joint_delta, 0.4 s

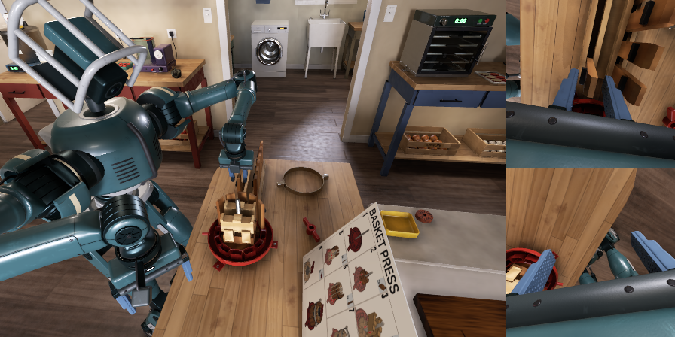R joints 134 61 -124 118 -70 85 85, 385 -272 1003, 1 1 -100, -57 -82 -1, 106. L joints 105 48 -106 128 -84 91 3, 338 197 918, -5 17 -98, 97 26 0, 34. Torso joints 344. Base. Camera 665 -440 1504, -31 73 -61, 93 38 -2

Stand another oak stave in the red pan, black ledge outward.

L500500500500501500500466 B500500500
